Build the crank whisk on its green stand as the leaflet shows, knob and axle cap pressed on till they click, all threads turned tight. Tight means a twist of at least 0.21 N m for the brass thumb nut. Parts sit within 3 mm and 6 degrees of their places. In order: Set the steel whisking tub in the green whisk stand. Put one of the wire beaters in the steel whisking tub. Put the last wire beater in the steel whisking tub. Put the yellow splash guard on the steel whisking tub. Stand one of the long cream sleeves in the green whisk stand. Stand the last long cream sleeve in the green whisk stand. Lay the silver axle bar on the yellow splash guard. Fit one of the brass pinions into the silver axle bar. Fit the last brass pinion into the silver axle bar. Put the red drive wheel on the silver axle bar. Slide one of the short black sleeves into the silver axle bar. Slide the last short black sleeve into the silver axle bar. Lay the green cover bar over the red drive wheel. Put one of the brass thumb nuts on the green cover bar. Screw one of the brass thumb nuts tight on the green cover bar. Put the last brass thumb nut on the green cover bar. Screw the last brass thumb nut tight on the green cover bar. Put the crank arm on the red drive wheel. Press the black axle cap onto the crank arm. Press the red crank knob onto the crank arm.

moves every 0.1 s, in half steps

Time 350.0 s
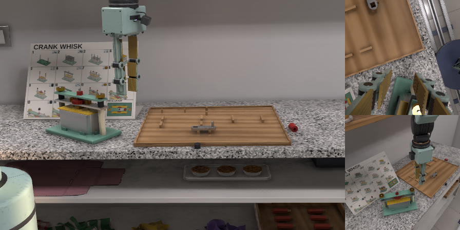C516 R465583623498600500450499413048e410418557

R598550503500474496500
R595550503500476496500
R597550502500476496500
R597550502502476495500
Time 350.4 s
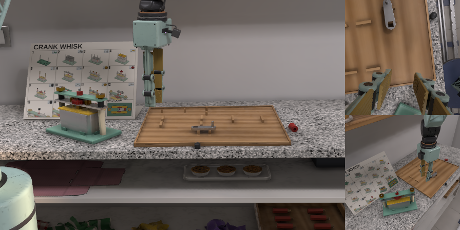C516 R483592624497600500465499406048e427426566

R597550502502476495500
R595548503502476495500
R589546504502476495500
R579540502502478495500
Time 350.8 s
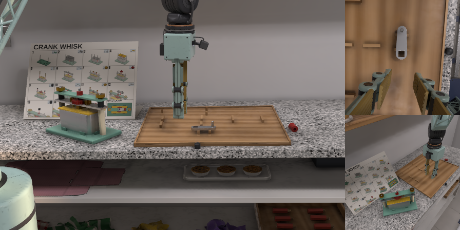C516 R505603624497600500485500401047e443435572

R560530501501484493500
R541520500499490494500
R521512500
hold
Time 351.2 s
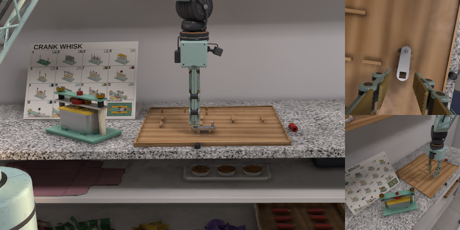C516 R515608625498600499493499400048e450440574

R500500500
hold
R500502500502500499500
R500510500
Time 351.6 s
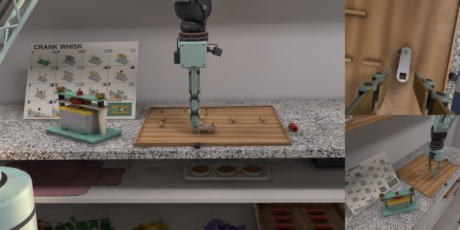C516 R515608625500600500493500400048e450439574

R502520499
R500526500
R499522498
R500512500
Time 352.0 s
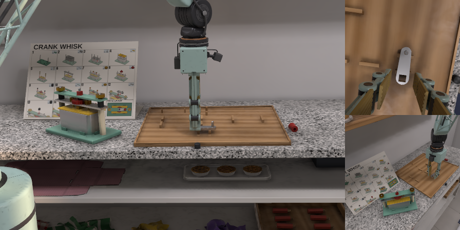C516 R515613624500600500493500400048e452441576

R500504500
hold
hold
R500500500500500500460
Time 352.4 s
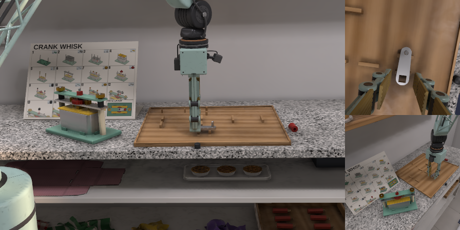C516 R515614624500600500493500400048e452442576

R500500500500500500460
R500500500500500500460
R500500500500500500461
hold
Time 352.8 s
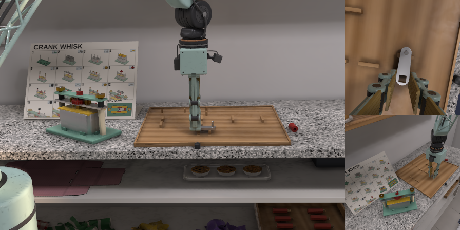C516 R515614624500600500493500400026e452442576

hold
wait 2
R494484501
R481468503500504500500
R455456506500508500500
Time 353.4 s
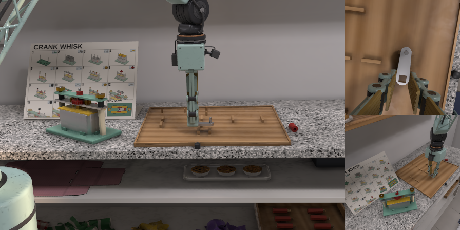C516 R512609625500600501491501400026e449440575

R432454510500512500500
R417448511498516501500
R413446511499518503500
R411446512497518504500
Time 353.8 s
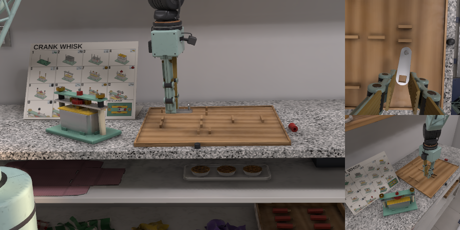C516 R494598627502600501479501402026e434430571

R412446514498516505500
R412446514500516504500
R411446512500518504500
R409446513500518504500
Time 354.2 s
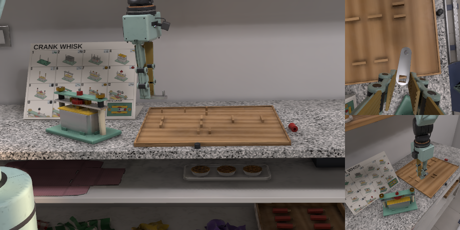C516 R475586630502600501466501406026e418422565

R412448514498516505500
R411450512498516505500
R409452513500518504500
R404460516500518504500
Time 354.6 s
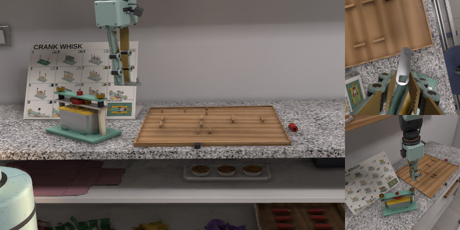C516 R455576632503600500454501411026e404417558

R399474516501518506500
R397492516499518507500
R399504515501518506500
R406512515500516504500
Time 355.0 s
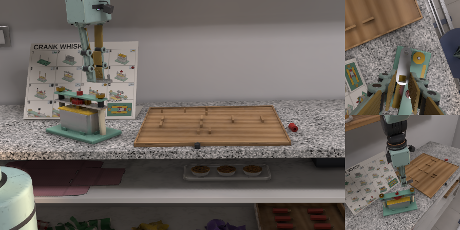C516 R436574635502600500444501417026e393414554

R418514513500514504500
R440514510501510506500
R462514505501506506500
R483508502
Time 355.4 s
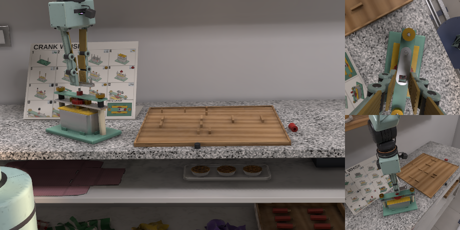C516 R422577637501600500437501422026e389414555

hold
hold
hold
R499510503495502498500
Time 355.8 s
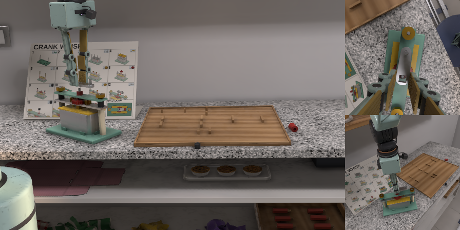C516 R422577637500600500437500422026e390414555

R498518505489502497500
R499522507486500499500
R500518504488500500500
R499516503493500499500
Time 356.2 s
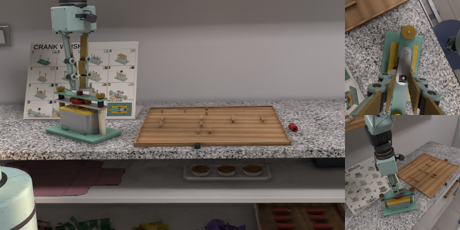C516 R422582638501600491437493423026e391417564

R498508501
R499502498
R500502496
R501502493
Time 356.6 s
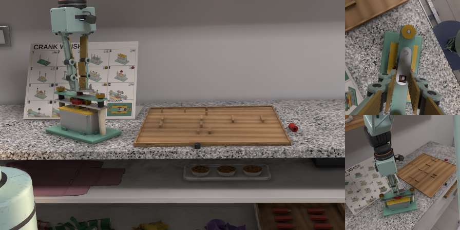C516 R422582638501600491437494423026e392417565

R501504493
R502504495505500502500
R502504495510500501500
R501502497512500500500
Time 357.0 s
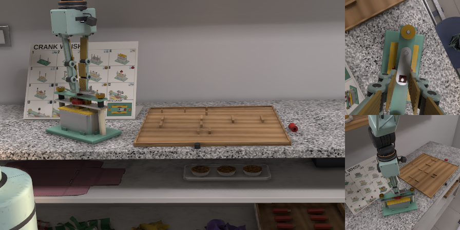C516 R422583637500600497437498423026e392416562

R500502500509500500500
R499502503504500500500
hold
hold
hold
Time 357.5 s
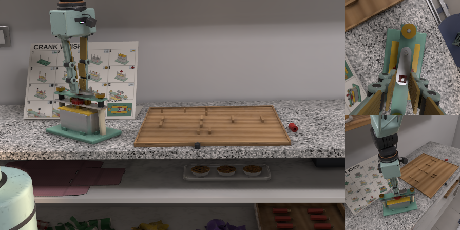C516 R422583637500600500437500423026e391415560

R500506500
R500510500
R500508500
hold
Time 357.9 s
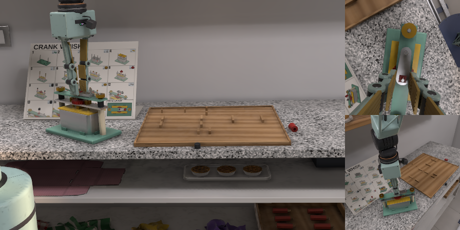C516 R422585637500600500437500423026e391416561

hold
R500502500500500500515
hold
hold
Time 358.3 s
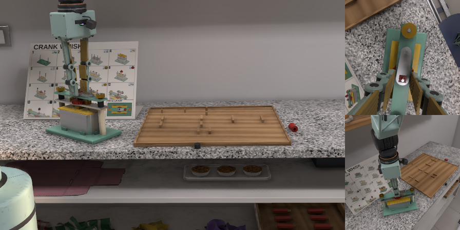C516 R422585637500600500437500423040e391416561

hold
hold
hold
R504480498
R509458495500504500500
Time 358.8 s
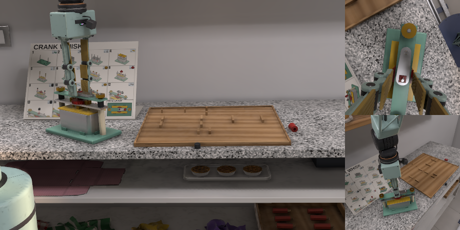C516 R422584637500600500437500423042e391415560

R526440486500510500500
R549438478500516500500
R572452465500522500500
R584472458500526500500
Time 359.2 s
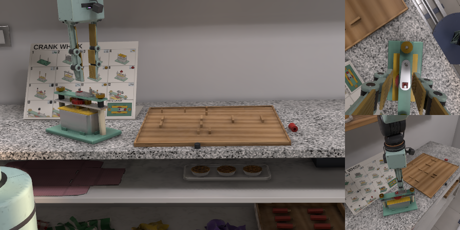C516 R432571633500600501428501430042e391413550

R591500454497526499500
R595518453496524497500
R593530453496524497500
R593534453498524496500
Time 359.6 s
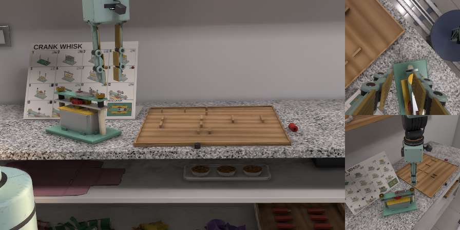C516 R451574623498600501417499445042e399414549

R591538454497524495500
R590540453497524495500
R590544455497524495500
R589548454497526495500
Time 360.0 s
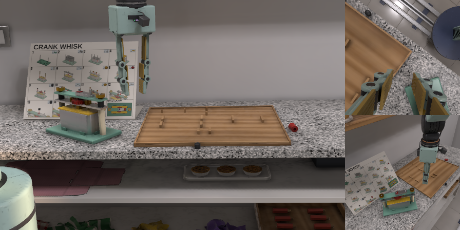C516 R471582613498600502408498460042e411417552

R586552457497526495500
R583554457497526495500
R584556458497526495500
R584558458497526495500
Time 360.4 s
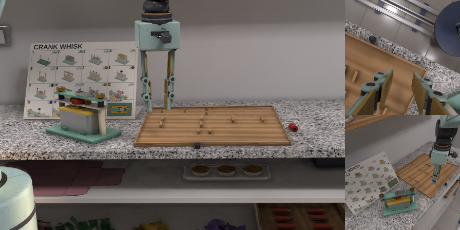C516 R489593604498600501402498479042e427422555

R583558457497526495500
R580558458497526495500
R576554460497524495500
R568548465497522495500
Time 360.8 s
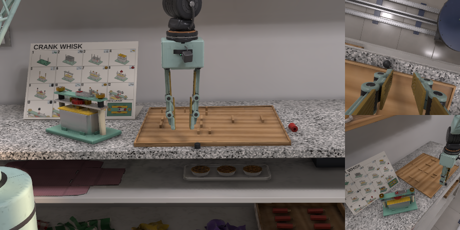C516 R506605596498600501400498498042e444430557

R554536473499518494500
R536524483499512494500
R518512490
hold
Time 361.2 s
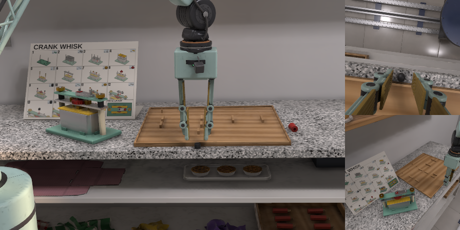C516 R515611592499600500400499507042e451434557

hold
R502516499499500498496
R502534499
R502538499
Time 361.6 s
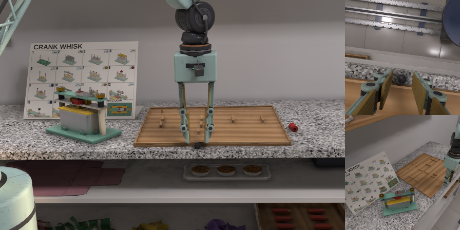C516 R515614592500600500400500507041e453435558

R500530500
R500516500
R500506500
hold
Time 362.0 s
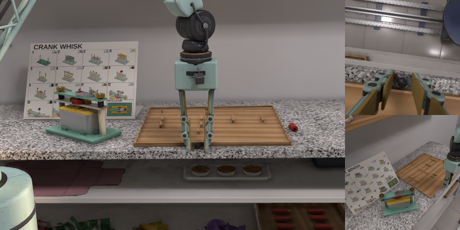C516 R515619592500600500400500507038e455437560

hold
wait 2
R500500500500500500462
hold
hold
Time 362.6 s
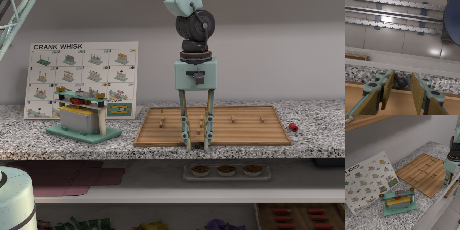C516 R515619592500600500400500507031e455437560

hold
hold
hold
hold
hold
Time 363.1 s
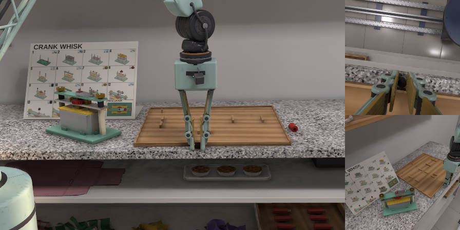C516 R515619592500600500400500507016e455437560

R495482503500498500500
R486464508500496500500
R466448517500488500500
R448442526500482500500
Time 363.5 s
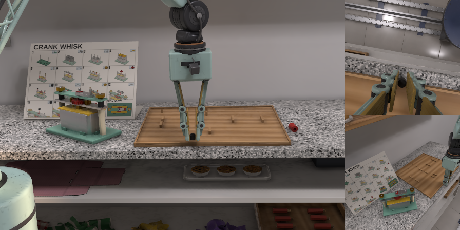C516 R510610594501600500400501501016e449433558

R437434530498478501500
R431432533499474503500
R430434534500474504500
R426436536500474504500
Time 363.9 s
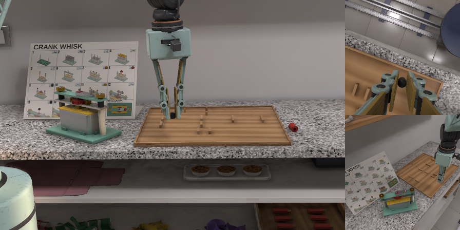C516 R495596601502600500402502482016e431424556

R423442538500476504500
R419448540500476504500
R416454542501474506500
R414460543501474506500
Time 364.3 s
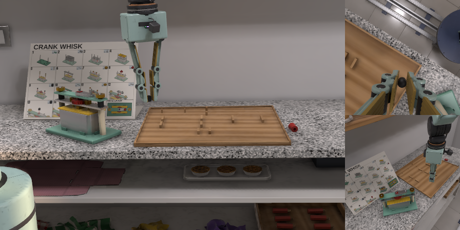C516 R477584610503600500407502464016e415418553

R412466544500476504500
R409472546500476504500
R409474546501476506500
R409476546501476506500
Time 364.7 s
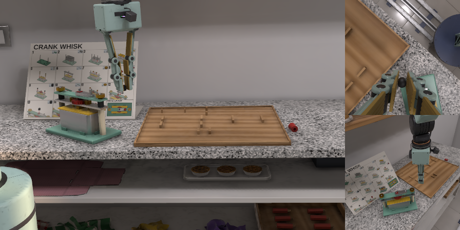C516 R460579618503600499414502450016e403415551

R409474546501476506500
R409476546501476506500
R409480546501474506500
R409486546501474506500
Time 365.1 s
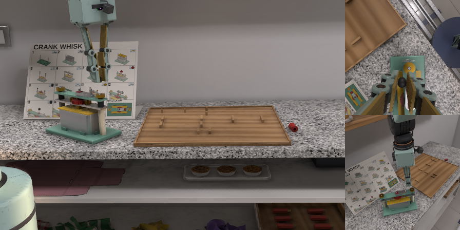C516 R438573629503600499426502433016e393413550

R416502542501476506500
R428518535502480508500
R448526526504486507500
R468522517503490505500
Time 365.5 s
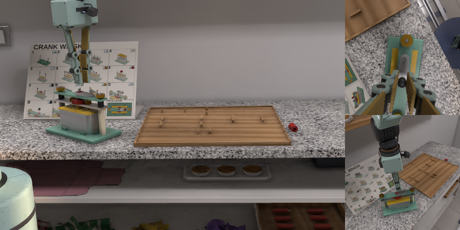C516 R425576635502600499435501424016e389413554

R486512508
hold
hold
hold
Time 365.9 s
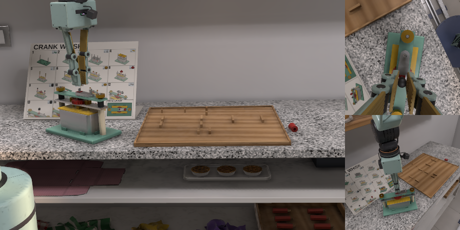C516 R423577636500600500437500423016e390414555

R498508501
R498514501
R501516502
R500512500
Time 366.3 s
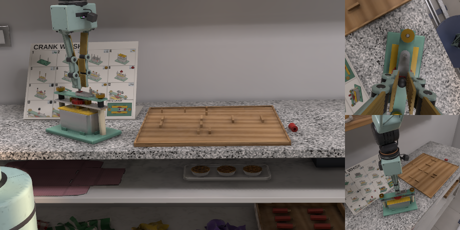C516 R423580636500600500437500423016e390414557

R500508500
hold
hold
hold
R500506500
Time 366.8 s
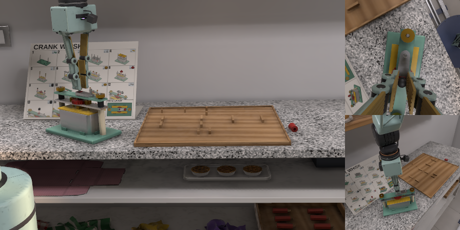C516 R423581636500600500437500423016e391414557

R500514500
R500516500
R500512500
hold
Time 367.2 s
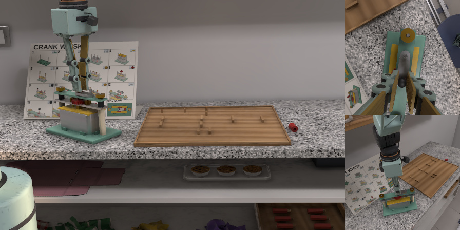C516 R423582636500600500437500423016e391415558

hold
R500506500
R500502500
R500498500
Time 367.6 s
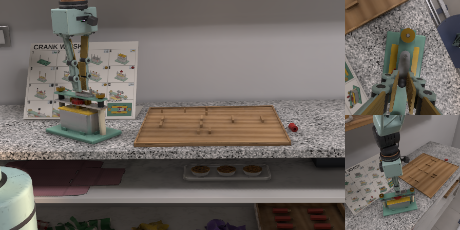C516 R423582636500600500437500423016e391415558

R498494501
hold
hold
R500494500500500500516
hold
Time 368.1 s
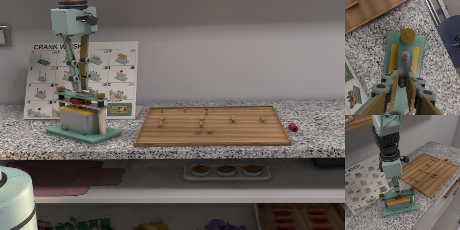C516 R423582636501600500437500423016e391415558

hold
hold
hold
hold
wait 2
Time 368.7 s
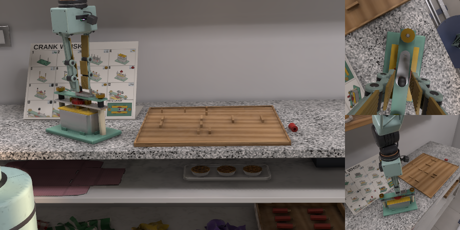C516 R423581636501600500437500423033e391415558

R500480500
R504462500500502500500
R533460498499506498500
R568474499496510497500
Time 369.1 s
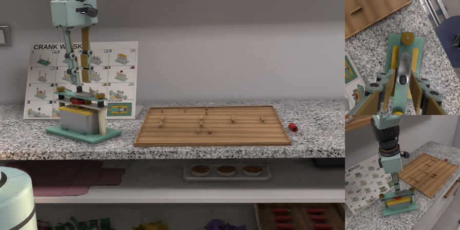C516 R424576636501600500436501423033e390413554

R595486498495514498500
R605496497494516497500
R609508499494518494500
R608516498493518492500
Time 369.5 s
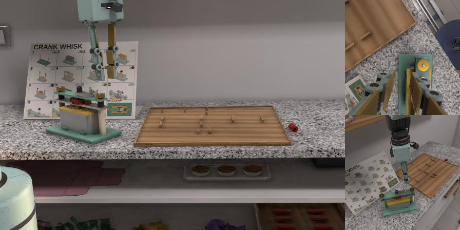C516 R444573636501600497428499430033e399416559

R608524498492518493500
R608528498492516493500
R608530498492516493500
R607528496492516490500
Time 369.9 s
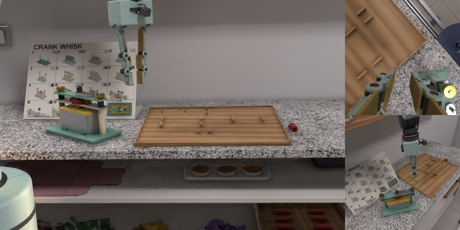C516 R470579636502600491419496442033e413422569

R605530497492516490500
R605528497493516492500
R608528498493518492500
R607528496493516492500
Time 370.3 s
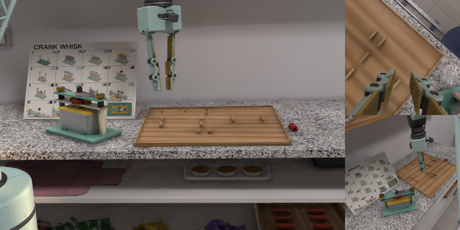C516 R493584635503599485412495453033e428430577

R605530497493516492500
R606530499493516492500
R608530498492516493500
R607528496493516492500
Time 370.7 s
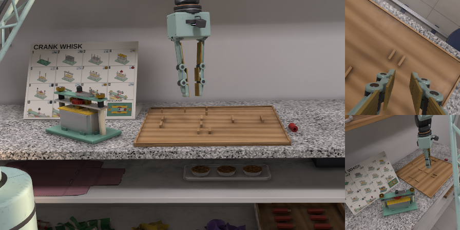C516 R516590635502598480407495464033e444441584

R606530499493516492500
R607528496493516492500
R608532498493516492500
R607530496493516492500
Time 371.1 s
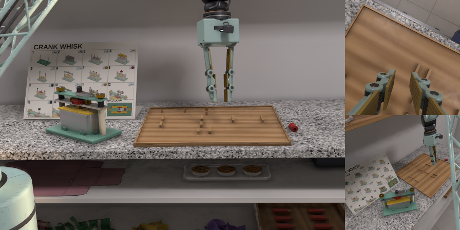C516 R539595634501597475403495477033e460455589

R606530499493516492500
R607530496493516492500
R608530498494514494500
R606532499494514494500
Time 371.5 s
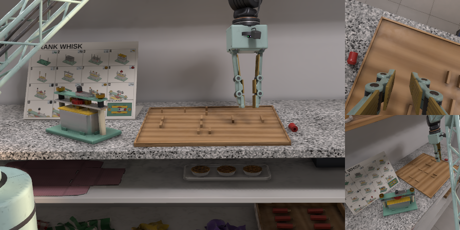C516 R562601634499595470401496489033e476472594

R605532497492516493500
R605532497492516493500
R601530497493514492500
R589528497493512492500
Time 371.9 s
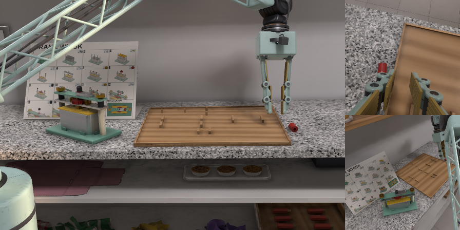C516 R584607634497594466400497502033e493496598

R567522497494508494500
R547518499497506495500
R522508499
R507504501
